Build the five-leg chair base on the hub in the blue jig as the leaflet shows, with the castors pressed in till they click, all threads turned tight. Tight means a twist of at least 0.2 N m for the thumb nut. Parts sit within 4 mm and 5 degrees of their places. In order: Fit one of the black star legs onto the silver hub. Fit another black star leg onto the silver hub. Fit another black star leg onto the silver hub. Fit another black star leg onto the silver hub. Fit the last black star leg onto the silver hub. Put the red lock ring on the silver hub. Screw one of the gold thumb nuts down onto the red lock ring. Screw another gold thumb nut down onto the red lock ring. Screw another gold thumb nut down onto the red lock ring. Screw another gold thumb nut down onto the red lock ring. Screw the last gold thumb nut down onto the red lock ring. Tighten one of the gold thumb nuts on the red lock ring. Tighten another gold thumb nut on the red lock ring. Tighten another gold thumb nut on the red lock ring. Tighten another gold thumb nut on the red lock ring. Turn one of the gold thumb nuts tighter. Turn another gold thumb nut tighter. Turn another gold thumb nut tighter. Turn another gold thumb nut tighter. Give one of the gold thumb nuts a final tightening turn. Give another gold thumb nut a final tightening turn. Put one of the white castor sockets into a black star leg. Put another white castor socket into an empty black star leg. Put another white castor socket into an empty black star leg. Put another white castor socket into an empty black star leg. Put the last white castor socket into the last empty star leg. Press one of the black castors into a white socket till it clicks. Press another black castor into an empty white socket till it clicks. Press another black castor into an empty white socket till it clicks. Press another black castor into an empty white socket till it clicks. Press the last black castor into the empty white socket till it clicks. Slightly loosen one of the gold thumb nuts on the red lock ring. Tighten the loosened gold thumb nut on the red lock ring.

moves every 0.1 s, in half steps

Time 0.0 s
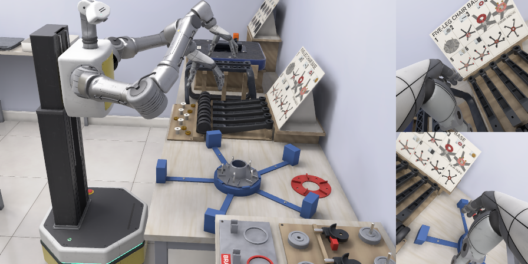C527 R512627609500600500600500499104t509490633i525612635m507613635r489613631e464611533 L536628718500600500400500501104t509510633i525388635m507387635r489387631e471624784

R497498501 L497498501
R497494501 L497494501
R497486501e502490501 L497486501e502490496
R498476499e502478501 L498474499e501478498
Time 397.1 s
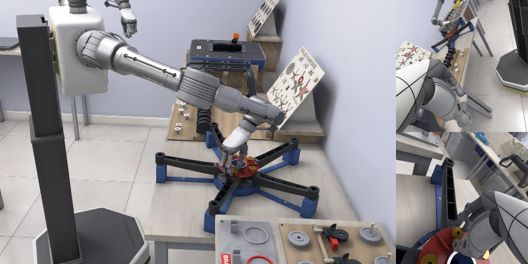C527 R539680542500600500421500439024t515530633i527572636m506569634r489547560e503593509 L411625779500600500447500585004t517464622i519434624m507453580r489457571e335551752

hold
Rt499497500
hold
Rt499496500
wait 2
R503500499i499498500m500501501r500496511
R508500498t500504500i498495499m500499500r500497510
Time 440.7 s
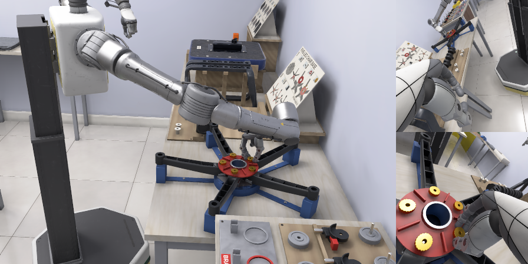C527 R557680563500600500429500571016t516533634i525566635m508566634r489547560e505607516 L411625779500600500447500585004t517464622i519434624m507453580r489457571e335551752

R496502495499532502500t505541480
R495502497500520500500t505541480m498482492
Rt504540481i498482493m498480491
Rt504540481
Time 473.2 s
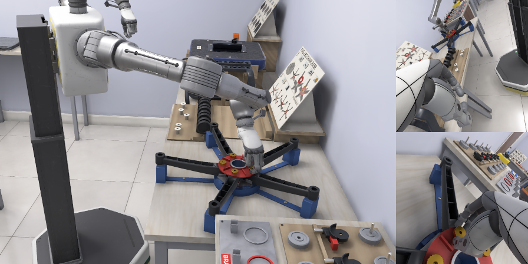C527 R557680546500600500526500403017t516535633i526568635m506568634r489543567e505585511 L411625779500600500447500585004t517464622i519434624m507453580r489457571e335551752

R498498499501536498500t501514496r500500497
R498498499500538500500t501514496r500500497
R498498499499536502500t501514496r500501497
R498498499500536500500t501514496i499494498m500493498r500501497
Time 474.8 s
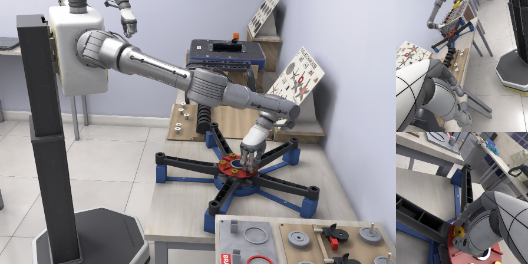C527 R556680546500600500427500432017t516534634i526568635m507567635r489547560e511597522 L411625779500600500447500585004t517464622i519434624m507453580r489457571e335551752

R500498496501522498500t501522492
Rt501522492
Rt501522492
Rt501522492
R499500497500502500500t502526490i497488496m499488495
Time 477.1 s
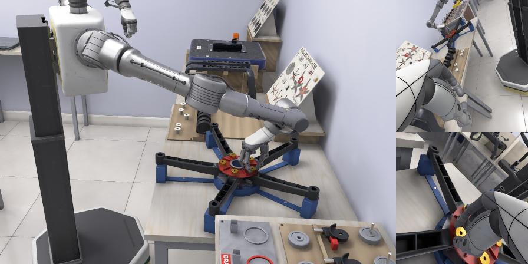C527 R557680545500600500403500476014t516535634i526565635m506567635r489547560e510602523 L411625779500600500447500585004t517464622i519434624m507453580r489457571e335551752

R497498501500516500500t503537482
R496498500500526500500t503537482
R496498500500530500500t503537482
R497498501500530500500t503538482
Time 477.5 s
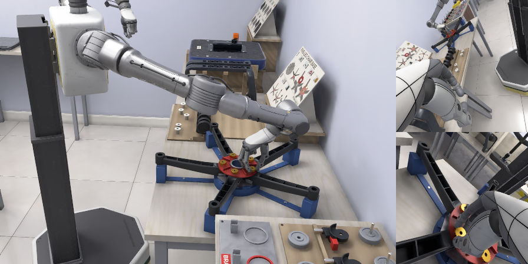C527 R557680545500600499400500490015t516535634i526565635m506567635r489547560e509603522 L411625779500600500447500585004t517464622i519434624m507453580r489457571e335551752

R497498501500522500500t503538482
Rt503537482m500481491
R496498503t503538482
Rt503538482
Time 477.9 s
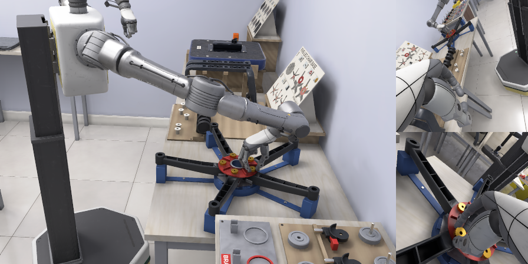C527 R557680545500600499400500499015t516535634i526565635m507567635r489547560e509604522 L411625779500600500447500585004t517464622i519434624m507453580r489457571e335551752

R496498503503504499500t503538482
R496498503503514499500t503538482
R496498503500526500500t503538482
R496498503500532500500t503538482
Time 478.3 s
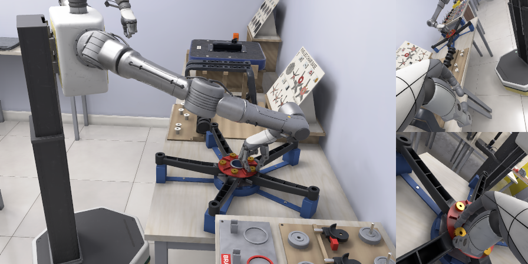C527 R557680545500600499401500510015t516535634i526565635m507567635r489547560e509604521 L411625779500600500447500585004t517464622i519434624m507453580r489457571e335551752

R496498503500532500500t503538482
Rt503538482
R498498504501508498500t503538482i497485494
Rt503537482i497487494
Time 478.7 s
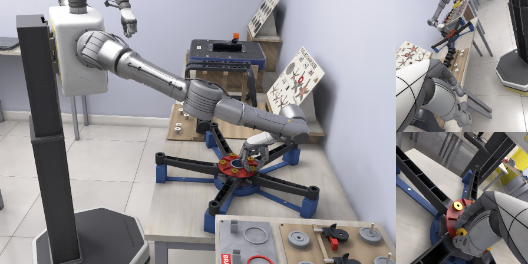C527 R557680545500600499402500522014t516536634i526562634m507568635r489547560e507605520 L411625778500600500447500585004t517464622i519434624m507453580r489457571e335551752

Rt503537482
Rt502529488i498491496m499484493
Rt500510497i499497499m500494498
Rt500499500i501500500m500500501
Rm500501500
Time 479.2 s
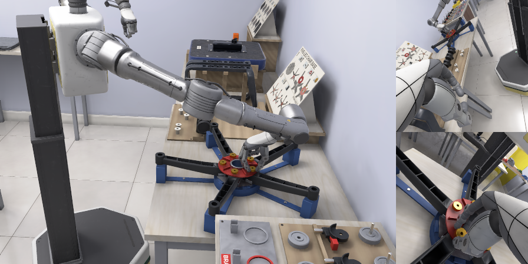C527 R557680545500600499402500522017t516533634i527564635m507569636r489547560e507605520 L411625779500600500447500585004t517464622i519434624m507453580r489457571e335551752

Rt500499500i500501500
Rm500502500
R497500505t500498500i499503500m500504500
Rt499496500i499506500m500506500r500499503
Rt499495500i499507500m500507500r500497506
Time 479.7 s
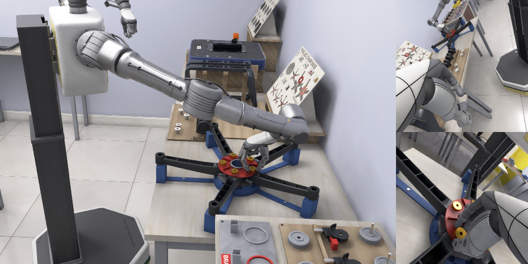C527 R557680545500600499402500522022t515531634i526568635m507570634r489547561e507605519 L411625779500600500447500585004t517464622i519434624m507453580r489457571e335551752

R498500504t500497500i499506500m500508501r500497507
Rt500499500i499502501m500508502r500498507
Rt500501500m499508502r500499505
Rm499508503
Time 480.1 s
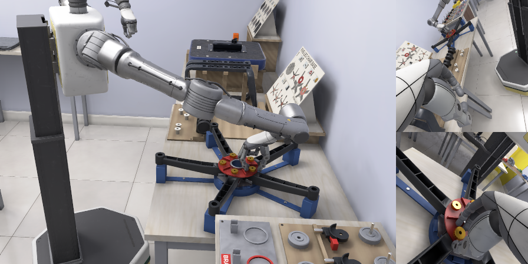C527 R557680545500600499402500522028t515528634i525573636m507572633r489543569e507605520 L411625779500600500447500585004t517464622i519434624m507453580r489457571e335551752

Ri500499500m499509503r500500502
hold
R496498503t500499500i500501500m500511503
R495480504500494500500
R491462509500484500500m500512503
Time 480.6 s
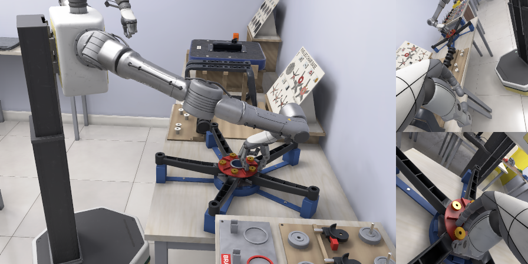C527 R557678545500600499402500521030t515528634i525573636m506576635r489543571e507604519 L411625779500600500447500585004t517464622i519434624m507453580r489457571e335551752

R482466520500454500500
R476482530500422500500m500495499
R474494538500406500500m501491499e519468524
R473498540500402500500m501491499e522454526
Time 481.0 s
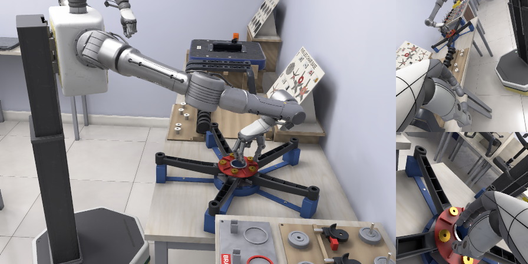C527 R553674551501600500404501472032t515528634i525573636m507578636r489543571e509598520 L411625779500600500447500585004t517464622i519434624m507453580r489457571e335551752

R472498539499400502500m500495499e519456524
R470498538499400502500e510466515
R471498536500400500500
R471498536499400502500
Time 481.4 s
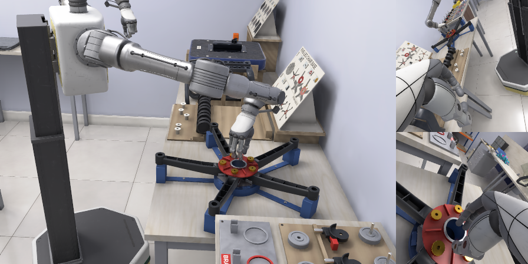C527 R547674560501600500449501414029t515528634i525573636m507574635r489543571e512589523 L411625779500600500447500585004t517464622i519434624m507453580r489457571e335551752

R473498537499404502500
R476500535500412500500
R479510525500430500500
R483522518500450500500
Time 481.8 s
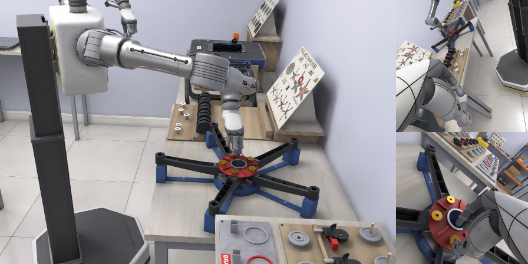C527 R542675567501600500512500401029t515528634i525573636m507574635r489543571e512585523 L411625779500600500447500585004t517464622i519434624m507453580r489457571e335551752

R491528509500476500500
R497526501502492501500
R499516497
hold
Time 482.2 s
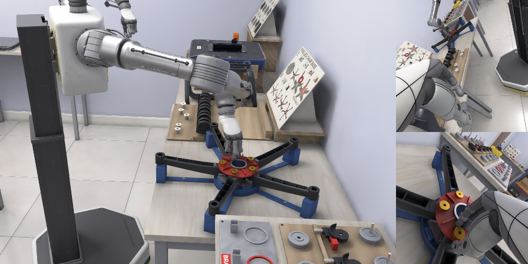C527 R541680569500600500523500403028t515528634i525572635m507572635r489543571e512587524 L411625779500600500447500585004t517464622i519434624m507453580r489457571e335551752

Ri501502500
Rm500502501
Rt500501500i501498500m500500501
R500500496t501504500i500495500m500496500
R501498494t501508500i500491500m500493500
R500500496t502510500i500495500m500490500
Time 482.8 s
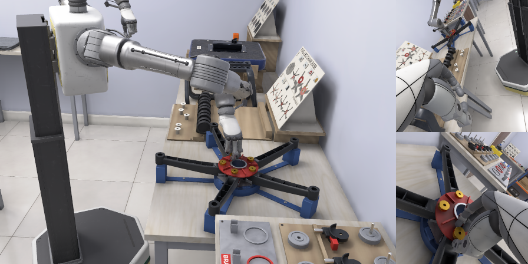C527 R541680568500600500523500403021t515531634i526568635m507569635r489543571e512587523 L411625779500600500447500585004t517464622i519434624m507453580r489457571e335551752

R499502497t500501500i500495500m500496500
Rt500505498i499497499m500499499
Rt501514496i498493498m500495497r500500498
Rt502524492i498490496m500491495r500500497
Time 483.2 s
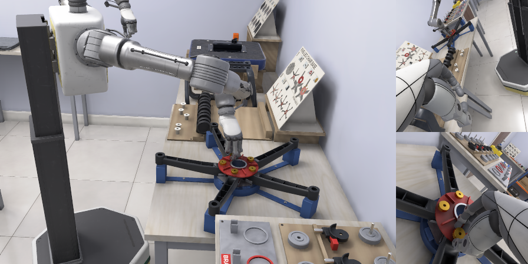C527 R541680568500600500523500403018t515532634i526566636m507567635r489543570e512587523 L411625779500600500447500585004t517464622i519434624m507453580r489457571e335551752

R499500497500502500500t503525492i498489496m500490496r500500497
R499500497500516500500t502525492i498488496m499489496r500500497
R499500497500530500500t502525492r500500497
R499500497500534500500t502524491m499489495r500500497
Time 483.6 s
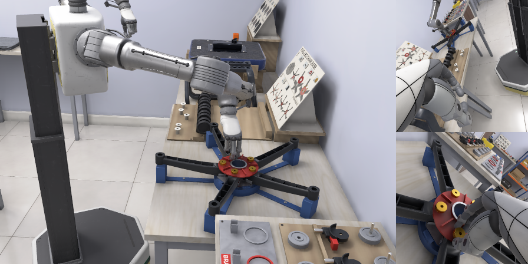C527 R541680568500600500512500401016t516533634i526565635m506566635r489543567e513589524 L411625779500600500447500585004t517464622i519434624m507453580r489457571e335551752

R499500497500536500500t502524491r500500497
R499500497500536500500t502524491r500501497
R499500497500536500500t502524492r500501497
R499500497500536500500t502524492r500501497
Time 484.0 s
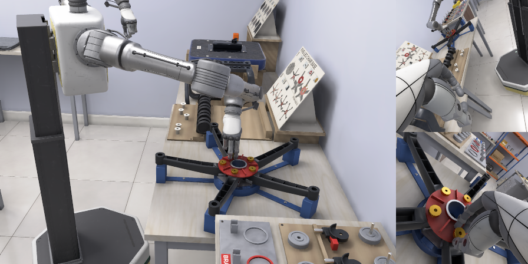C527 R541680568500600500482500402016t516533634i526565635m506566635r489544563e513591526 L411625779500600500447500585004t517464622i519434624m507453580r489457571e335551752

R499500497500536500500t502524492r500501498
R499500497500536500500t502524492
R500500496500536500500t502524492r500502499
R499500497501536498500t502524492
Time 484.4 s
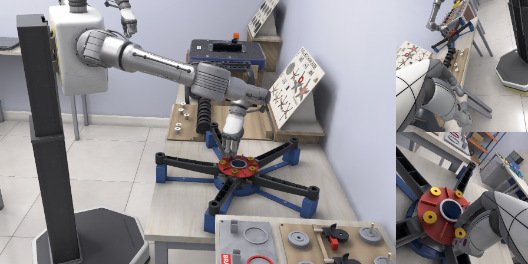C527 R541680568500600499456499410016t516533634i526564635m506566635r489546561e513594527 L411625779500600500447500585004t517464622i519434624m507453580r489457571e335551752

R499500497501536498500t502524491
R499500497502536501500t502524491
R499500497502536501500t501524491
R497500496500538500500t501523492
